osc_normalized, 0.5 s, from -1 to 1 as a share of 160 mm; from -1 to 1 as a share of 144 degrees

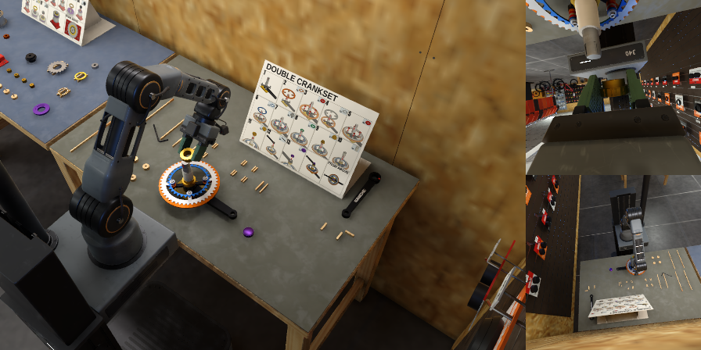R 379 4 195, -71 -1 -70, 0 -100 2, 40. Base. Camera -278 -723 1273, 51 36 -78, 58 -82 0

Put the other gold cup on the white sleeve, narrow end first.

[0.020, 0.093, -0.168, 0.002, 0.031, -0.007, 0.28, 0.000, 0.000, 0.000]
